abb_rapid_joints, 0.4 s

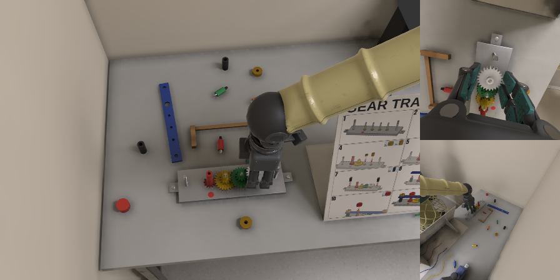R joints 116 17 51 107 -71 -55 7, 665 37 59, 0 1 -100, -93 36 0, 49. Torso joints 604. Camera 392 237 829, 44 -14 -89, -34 -94 -2
MoveAbsJ [116.2,16.9,51.0,107.5,-71.2,-54.8,7.2], vmax, fine, tool0;
g_MoveTo 49.0;
Set_torso [604.3];

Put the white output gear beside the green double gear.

MoveAbsJ [115.8,16.6,50.6,107.4,-71.6,-54.2,7.4], vmax, fine, tool0;
g_MoveTo 39.1;
